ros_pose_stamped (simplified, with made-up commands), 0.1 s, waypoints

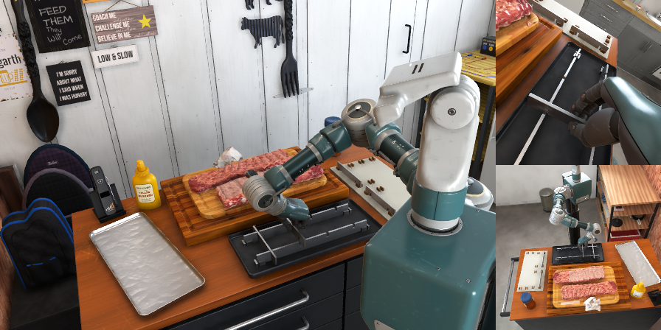R 500 -213 60, 15 -14 -98, -45 -89 5, 0, tips 15 40 124, 24 54 125, 6 54 125, -10 43 56, -22 42 51. Base. Camera -113 578 826, 61 -63 -48, -74 -67 -8
pose: {position: {x: 0.5000, y: -0.2129, z: 0.0597}, orientation: {x: 0.968, y: -0.228, z: 0.091, w: 0.049}}
gripper: {position: 0.0000}
thumb: {thumb_x: 0.0153, thumb_y: 0.0396, thumb_z: 0.1237}
index: {index_x: 0.0240, index_y: 0.0544, index_z: 0.1254}
middle: {middle_x: 0.0060, middle_y: 0.0545, middle_z: 0.1254}
ring: {ring_x: -0.0100, ring_y: 0.0430, ring_z: 0.0558}
little: {little_x: -0.0218, little_y: 0.0417, little_z: 0.0512}
base: {forward: 0.0000, left: 0.0000, turn_left: 0.000}

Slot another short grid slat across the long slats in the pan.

pose: {position: {x: 0.5002, y: -0.2121, z: 0.0502}, orientation: {x: 0.972, y: -0.211, z: 0.093, w: 0.048}}
gripper: {position: 0.0002}
thumb: {thumb_x: 0.0171, thumb_y: 0.0549, thumb_z: 0.1176}
index: {index_x: 0.0217, index_y: 0.0464, index_z: 0.1219}
middle: {middle_x: 0.0052, middle_y: 0.0467, middle_z: 0.1218}
ring: {ring_x: -0.0101, ring_y: 0.0432, ring_z: 0.0556}
little: {little_x: -0.0212, little_y: 0.0407, little_z: 0.0519}
base: {forward: 0.0001, left: 0.0001, turn_left: 0.000}
